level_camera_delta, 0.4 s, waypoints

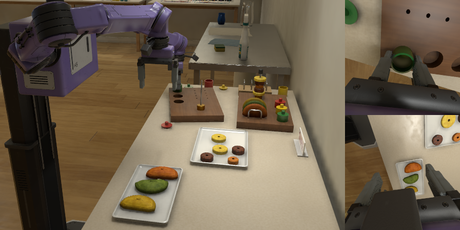R -43 387 1172, 0 100 0, 99 0 -17, 94. L 27 590 1782, 1 100 0, 2 0 -100, 45. Base. Camera 649, 0 39 92, 100 -1 0

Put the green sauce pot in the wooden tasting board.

R500500500502500500500 L500512500500500500496
